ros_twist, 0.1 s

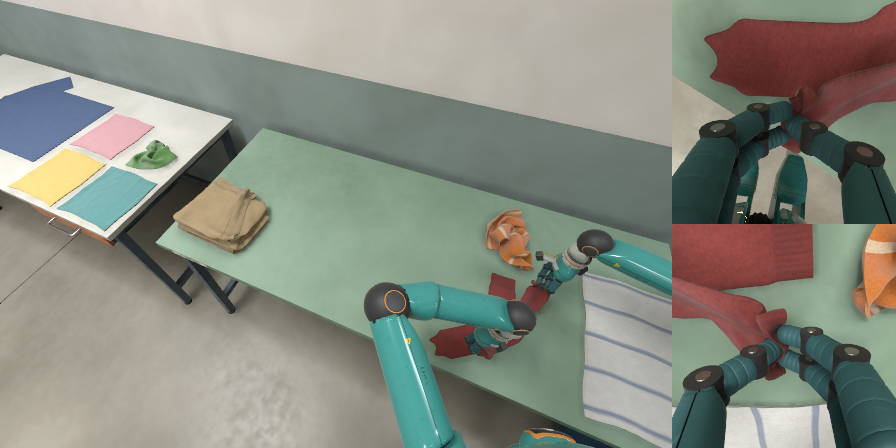R 573 -218 895, 0 1 -100, 92 -39 0, 0, tips 0 -10 144, 12 3 146, -12 2 146. L 382 39 892, 0 0 -100, 20 -98 0, 0, tips 0 10 144, 12 -1 146, -12 -1 145. Base. Camera 148 422 1786, 59 2 -81, 2 -100 -1

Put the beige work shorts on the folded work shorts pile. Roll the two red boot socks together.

right_twist: {linear: {x: 0.035, y: 0.115, z: 0.006}, angular: {x: 0.00, y: 0.00, z: 0.00}}
right_gripper: {position: 0.001}
right_thumb: {thumb_x: 0.000, thumb_y: 0.000, thumb_z: 0.000}
right_index: {index_x: 0.000, index_y: 0.000, index_z: 0.000}
right_middle: {middle_x: 0.000, middle_y: 0.000, middle_z: 0.000}
left_twist: {linear: {x: 0.021, y: 0.101, z: 0.012}, angular: {x: -0.02, y: -0.01, z: 0.17}}
left_gripper: {position: 0.000}
left_thumb: {thumb_x: 0.000, thumb_y: 0.000, thumb_z: 0.000}
left_index: {index_x: 0.000, index_y: 0.000, index_z: 0.000}
left_middle: {middle_x: 0.000, middle_y: 0.000, middle_z: 0.000}
cmd_vel: {linear: {x: 0.000, y: 0.000}, angular: {z: 0.00}}
